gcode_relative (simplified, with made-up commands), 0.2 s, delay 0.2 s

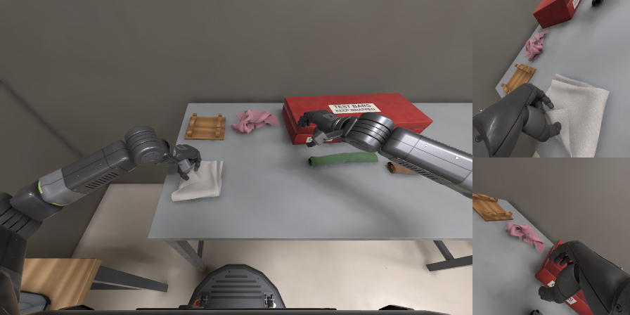R 532 -239 982, 32 9 -94, 91 23 34, 60, tips 15 9 124, 21 84 125, 4 84 125, -13 85 122, -28 87 110. L 433 154 896, -8 5 -100, -85 52 9, 19, tips 15 -22 124, 16 -69 125, 6 -44 74, -10 -40 66, -22 -39 60. Base. Head 0 49. Camera 83 -1 1397, 64 0 -77, 0 -100 0

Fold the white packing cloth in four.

T1 G91 G1 X0.0 Y0.0 Z0.0 A0.0 B0.0 C0.0 S59.9
T2 G91 G1 X-0.1 Y-0.2 Z-3.9 A0.2 B0.2 C-0.1 S21.0
